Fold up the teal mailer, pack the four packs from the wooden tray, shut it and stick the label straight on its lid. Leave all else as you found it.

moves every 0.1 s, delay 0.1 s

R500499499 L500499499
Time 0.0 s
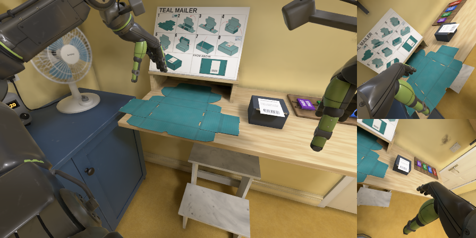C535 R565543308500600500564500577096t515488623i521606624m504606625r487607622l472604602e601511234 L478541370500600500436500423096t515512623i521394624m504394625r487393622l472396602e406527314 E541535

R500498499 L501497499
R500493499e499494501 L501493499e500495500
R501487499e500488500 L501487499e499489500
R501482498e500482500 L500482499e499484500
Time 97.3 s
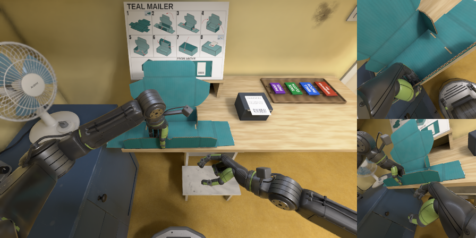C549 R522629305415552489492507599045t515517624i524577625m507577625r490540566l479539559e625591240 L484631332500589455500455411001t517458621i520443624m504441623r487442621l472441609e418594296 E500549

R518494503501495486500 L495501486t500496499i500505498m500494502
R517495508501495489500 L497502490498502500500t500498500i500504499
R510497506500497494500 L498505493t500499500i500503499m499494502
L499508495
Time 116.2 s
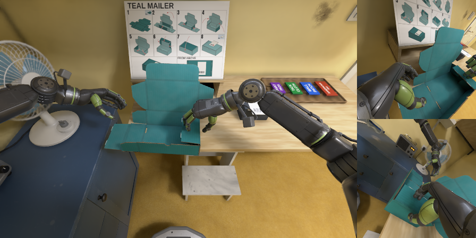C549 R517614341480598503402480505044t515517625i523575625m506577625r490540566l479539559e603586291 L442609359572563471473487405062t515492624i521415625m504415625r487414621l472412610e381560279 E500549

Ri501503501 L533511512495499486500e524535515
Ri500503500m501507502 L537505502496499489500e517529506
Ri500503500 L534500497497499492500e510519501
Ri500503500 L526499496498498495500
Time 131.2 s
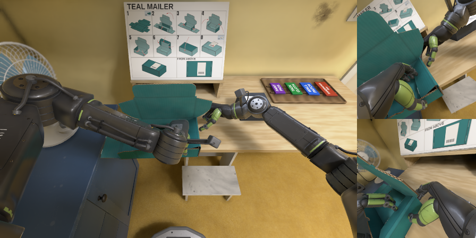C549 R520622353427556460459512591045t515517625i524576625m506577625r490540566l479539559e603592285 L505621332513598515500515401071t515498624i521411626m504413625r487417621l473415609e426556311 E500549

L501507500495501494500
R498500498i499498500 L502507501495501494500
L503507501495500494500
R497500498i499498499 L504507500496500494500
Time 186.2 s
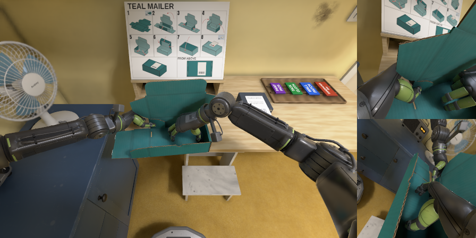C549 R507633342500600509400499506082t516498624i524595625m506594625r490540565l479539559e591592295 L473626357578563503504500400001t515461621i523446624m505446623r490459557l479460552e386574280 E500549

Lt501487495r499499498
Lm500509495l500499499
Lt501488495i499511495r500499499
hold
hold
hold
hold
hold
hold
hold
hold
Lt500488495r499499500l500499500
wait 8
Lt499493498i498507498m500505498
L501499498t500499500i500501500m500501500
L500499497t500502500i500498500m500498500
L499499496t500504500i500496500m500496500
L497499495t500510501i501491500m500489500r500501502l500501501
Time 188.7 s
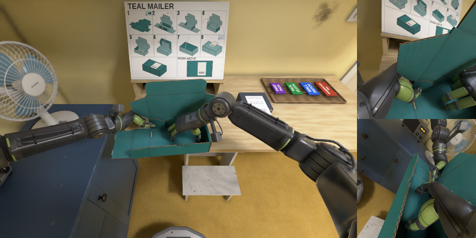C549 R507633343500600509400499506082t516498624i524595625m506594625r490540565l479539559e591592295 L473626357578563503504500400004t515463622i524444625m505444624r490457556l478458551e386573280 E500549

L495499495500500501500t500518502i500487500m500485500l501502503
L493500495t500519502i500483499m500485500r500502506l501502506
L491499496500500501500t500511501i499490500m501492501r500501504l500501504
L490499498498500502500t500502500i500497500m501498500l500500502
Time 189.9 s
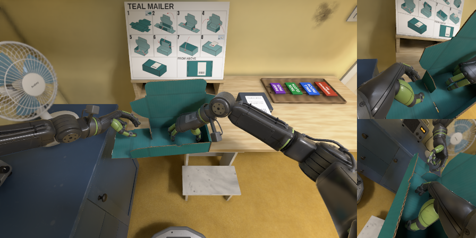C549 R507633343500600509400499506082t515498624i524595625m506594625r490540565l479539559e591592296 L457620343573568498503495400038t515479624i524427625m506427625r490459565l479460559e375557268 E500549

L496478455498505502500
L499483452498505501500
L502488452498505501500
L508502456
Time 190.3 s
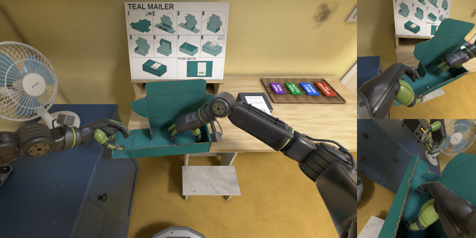C549 R507633343500600509400499506082t515498624i524595625m506594625r490540565l479539559e591592296 L453611323571570492497492400038t515479624i524427625m506427625r490459566l478461560e369553250 E500549

L513518462
L515530478
L514537493
L511529499
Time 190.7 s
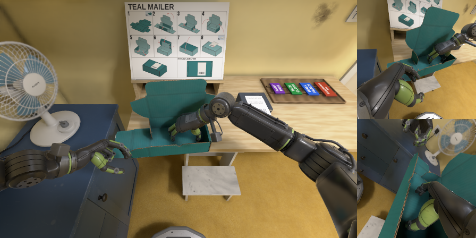C549 R507633343500600509400499506082t515498624i524595625m506594625r490540565l479539559e591592296 L458618307570570490494492401038t515479624i524427625m506427625r490459566l478461560e368555244 E500549

L506512500500501500500
hold
L500499500
L500500500
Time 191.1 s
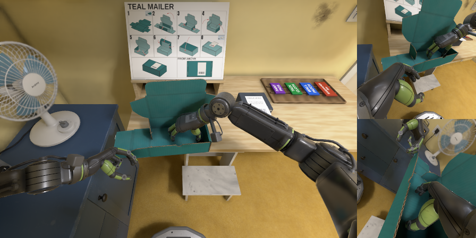C549 R507633343500600509400499506082t515498624i524595625m506594625r490540565l479539559e591592296 L461626307570570489493491401038t515479624i524427625m506427625r490459566l478461560e369557249 E500549

L501500504
L501500510500499500500
L500500514
L498500515500499500500
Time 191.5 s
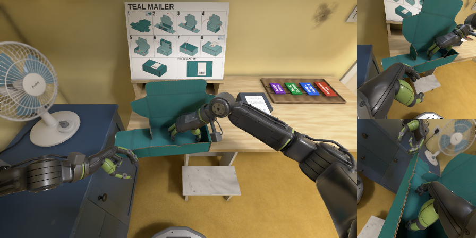C549 R507633343500600509400499506082t515498624i524595625m506594625r490540565l479539559e591592296 L460626309570570490494492401038t515479624i524427625m506427625r490459566l478461560e369558251 E500549

L498499518500498500500
L500499521500496500500
L504500522500496500500
L509500521500496501500
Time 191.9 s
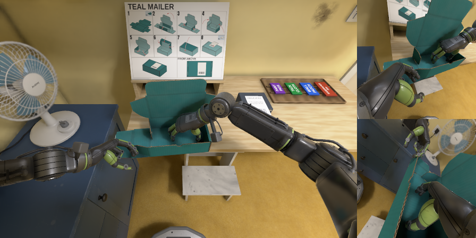C549 R507633343500600509400499506082t515498624i524595625m506594625r490540565l479539559e591592296 L460626315571570491496492400037t515479624i524427625m506427625r490459566l478461560e370558255 E500549

L512499519500495501500
L516499515499495500500
L518499510499495500500i500498501
L520500506499495500500i500497501
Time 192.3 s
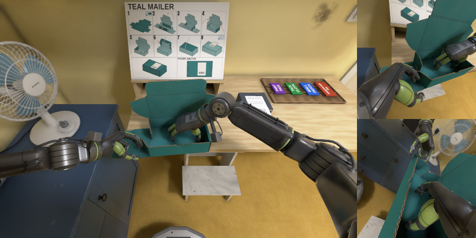C549 R507633343500600509400499506082t515498624i524595625m506594625r490540565l479539559e591592296 L464626325571570496504491401037t515479624i523429625m506427625r490459566l478461560e373562263 E500549

L520500501500495500500
L518499498500496500500
L513499498i501498500
L506499499i501499500
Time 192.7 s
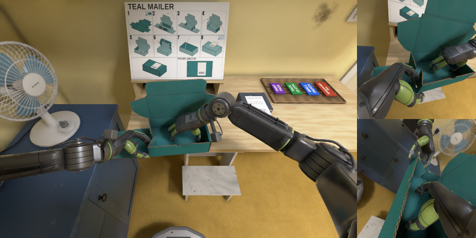C549 R507633343500600509400499506082t515498624i524595625m506594625r490540565l479539559e591592296 L472626326571570501511490401038t515479624i523426626m506427625r490459566l478461560e376567268 E500549

hold
hold
L504500500501500500500t500496500m500504500
L508500500
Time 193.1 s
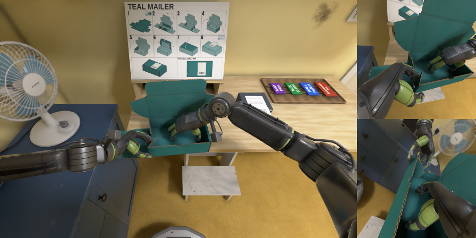C549 R507633343500600509400499506082t515498624i524595625m506594625r490540565l479539559e591592296 L474626326571570501511490401039t515479624i524425626m506427625r490459566l478461560e377568269 E500549

L508500499501500500500t500496500m500505500
L507500498t500497500i500501499m500505500
L506500498501500500500t500497500m500504500
L505500498t500497500m500505500
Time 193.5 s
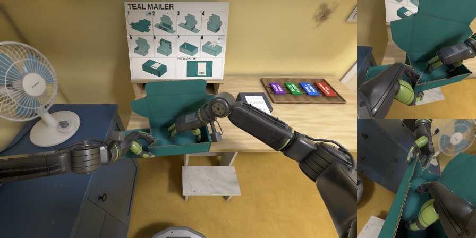C549 R507633343500600509400499506082t515498624i524595625m506594625r490540565l479539559e591592296 L476626326571570502512491401031t515475624i524425625m506432625r490459566l478461560e378570270 E500549

L504500498t500497500i500499500m500499500
L504500499t500497500
L503500499501500500500t500497500
Li500501500m500503499
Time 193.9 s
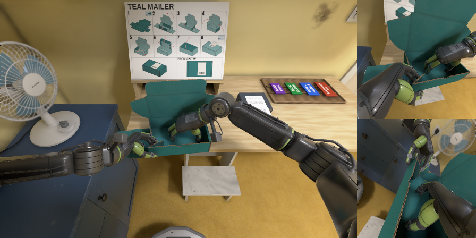C549 R507633343500600509400499506082t515498624i524595625m506594625r490540565l479539559e591592296 L478626325571570503512492401027t515471624i524425625m506433625r490459566l478461560e379572271 E500549

L501500500t500496499i499503500m500505499r500500499l501499498
Lr500500498
L501500500m500504499r500500498l501499498
Lr500500498
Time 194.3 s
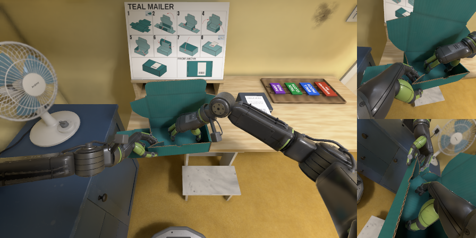C549 R507633343500600509400499506082t515498624i524595625m506594625r490540565l479539559e591592296 L478626325571570504512493401021t515467623i523428625m506435625r490459565l479461558e379572271 E500549

Ll500500499
hold
hold
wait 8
Lt500498499i500501500m500504499
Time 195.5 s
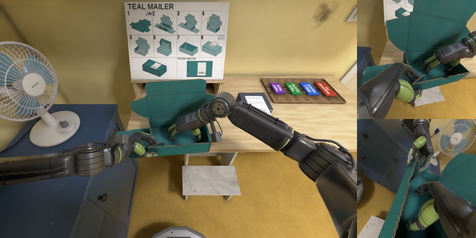C549 R507633343500600509400499506082t515498624i524595625m506594625r490540565l479539559e591592296 L478626325571570503512493401020t515467623i523428625m506436625r490459563l479460557e379572271 E500549

hold
Lt500499500i500501500
Lt500499500i500501500m500503499
Lt500498500i500502500m500504499r500499499l500500499
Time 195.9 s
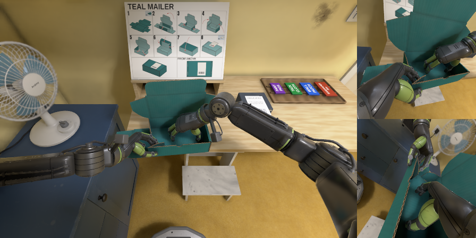C549 R507633343500600509400499506082t515498624i524595625m506594625r490540565l479539559e591592296 L478626325571570503512493401017t515465622i523429625m506437625r490459563l479460557e379572271 E500549

Lt500496499i500503500m500505499r500499498l500499498
Lt500495499r500500497
Lt501493498i500503499m499505498r500500497l501499498
Lt501492498i500503499m499506498l501499498
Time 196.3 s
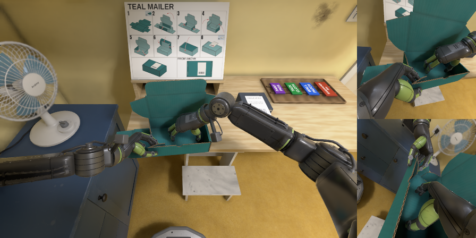C549 R507633343500600509400499506082t515498624i524595625m506594625r490540565l479539559e591592296 L478626325571570503512493401013t515464622i523432625m507439625r490459561l478460555e379572271 E500549

Lt501492498i500504500m499506498r500499497l500499498
Lt501491497i500503500m500506498l500500498
Lt501489496i500503499m500506498r500499498l500500498
Lt501488496i500503499m500507498r500499499
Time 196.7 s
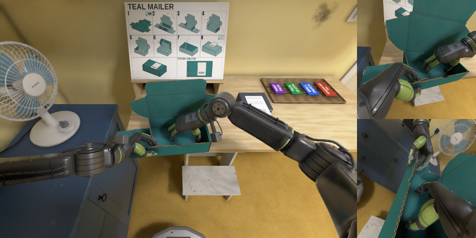C549 R507633343500600509400499506082t515498624i524595625m506594625r490540565l479539559e591592296 L479626325571570503511493401007t515461622i523436624m506442624r490458557l478459552e379572271 E500549

Lt502488496i500503500
Lt501491497i500502500m500505498
Lt500497499i500499500m500502499
L499499501t500502500i500497500m500499500
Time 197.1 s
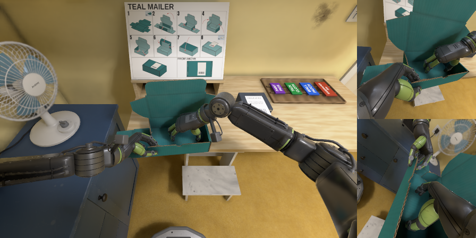C549 R507633343500600509400499506082t515498624i524595625m506594625r490540565l479539559e591592296 L478626325571570503511493401004t515460622i523439624m506443624r490457557l478459551e379572271 E500549

L497499503499500500500t500504500i500495500m500497500
L496499504t500505500i500494501m500495500
L494499505499500500500t500518501i500485502m500482500r500502503l500501504
L491499505t500520501m500481500r500503504l500501503
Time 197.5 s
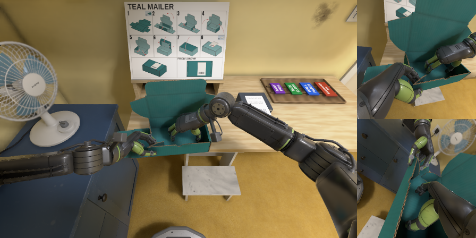C549 R507633343500600509400499506082t515498624i524595625m506594625r490540565l479539559e591592296 L477626326571570503511492401017t515467623i523433624m506438625r490457557l478459551e379571271 E500549

L488499504498500500500t500517500i501489500m500488500r500502506l501503504
L486499502498501500500t500506500i501496500m500497500l501501504
L484499500499503500500r500499503l501501504
L481499497501505501500t500498501r500499503
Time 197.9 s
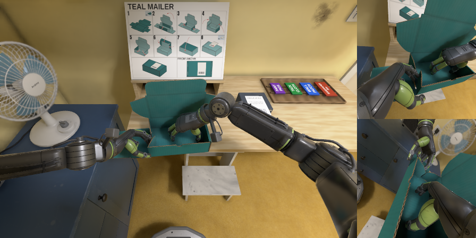C549 R507633343500600509400499506082t515498624i524595625m506594625r490540565l479539559e591592296 L471626327571570500510490401049t515485624i524420625m506422625r490460563l479461557e376568268 E500549

L476498491505504505500i500503500r500500502l500500502
L472498485508502510500r500500502
L476497486510500512500
L481497491511498513500i500501500
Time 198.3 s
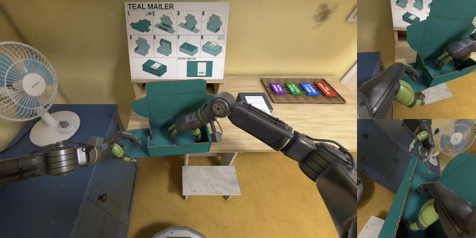C549 R507633343500600509400499506082t515498624i524595625m506594625r490540565l479539559e591592296 L460625323564577504506499400046t515483624i524422625m506423625r490460566l479461559e372563259 E500549

L485498494511497513500
L487499496511496513500
L490500496511495512500
L492501496512495512500
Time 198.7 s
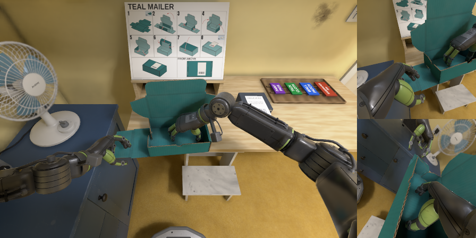C549 R507633343500600509400499506082t515498624i524595625m506594625r490540565l479539559e591592296 L452625321546586520510518402045t515483625i524423625m506423625r490460566l479461560e370562252 E500549

L493502497512496511500
L494503497512495510500e503509506
L495505497513495510500
L496505498514495510500
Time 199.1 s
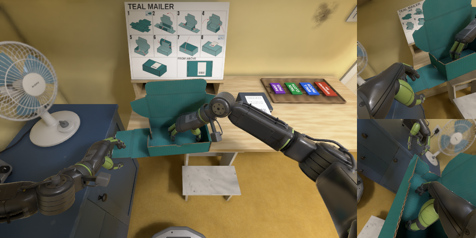C549 R507632343500600509400499506082t515498624i524595625m506594625r490540565l479539559e591592296 L448626320529587540513538408045t515483625i524423625m506423625r490460566l479461560e371565253 E500549

L497506498514495510500
L497506498514495510500
L497506499514495509500
L498507499514495509500
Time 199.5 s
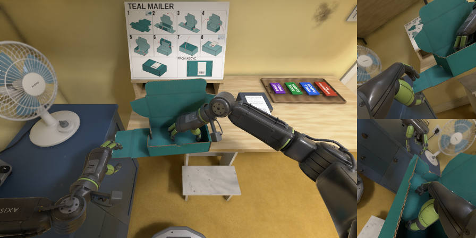C549 R507632343500600509400499506082t515498624i524595625m506594625r490540565l479539559e591592296 L446628319513579559512558420045t515483625i524423625m506423625r490459566l479461560e373574256 E500549

L498508498514495509500
L498508498514495509500
L498508499514495508500e515522509
L499507499513495508500
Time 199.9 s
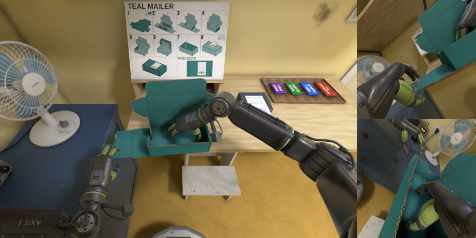C549 R507632343500600509400499506082t515498624i524595625m506594625r490540565l479539559e591592296 L444631319497565576509575435045t515483625i524423625m506423625r490459566l479461560e378584259 E500549

L500504500508497505500
hold
hold
hold
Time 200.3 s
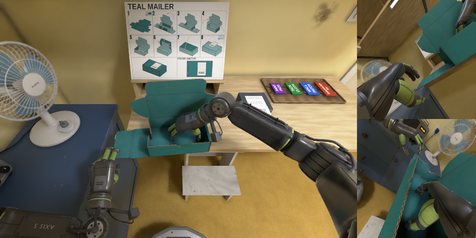C549 R507633343500600509400499506082t515498624i524595625m506594625r490540565l479539559e591592296 L443633319491557581506582443045t515483625i524423625m506423625r490460566l479461560e382590262 E500549

L499499508
L498498516
L498498518
L498496517500500499500
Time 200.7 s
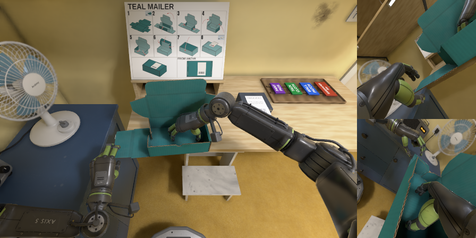C549 R507633343500600509400499506082t515498624i524595625m506594625r490540565l479539559e591592296 L443632324491557581506582443045t515483625i524423625m506423625r490460566l479461560e382589262 E500549

L498483510500504494500
L498468504500509490500
L501461502500510488500e481468487
L507461502500508488500e486473492
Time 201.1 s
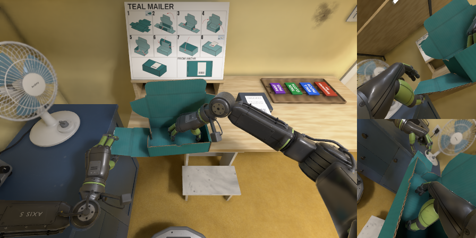C549 R507633343500600509400499506082t515498624i524595625m506594625r490540565l479539559e591592296 L442623327504558582510581442046t515484625i524423625m506423625r490460566l479461560e378582260 E500549

L514464503500507488500
L520467505499507489500
L526471506498506491500
L531477506496504492500
